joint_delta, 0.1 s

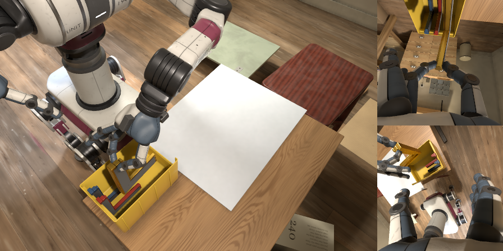R joints 171 94 68 142 108 100 -11, 401 -344 1010, 31 10 -95, -41 -88 -23, 126, tips 0 -75 145, 23 74 147, 0 74 147, -23 74 147. L joints 102 -4 107 72 95 68 69, 572 -246 936, -11 -64 -76, 99 -7 -8, 7, tips 0 12 144, 23 -88 141, 0 -13 146, -23 -79 145. Torso joints 107. Camera 881 -363 1485, -38 43 -82, 76 66 0

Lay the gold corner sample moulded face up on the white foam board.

R500500500500500500501500 L495545495552486486564493t500477487i500500500m500539474r500502501
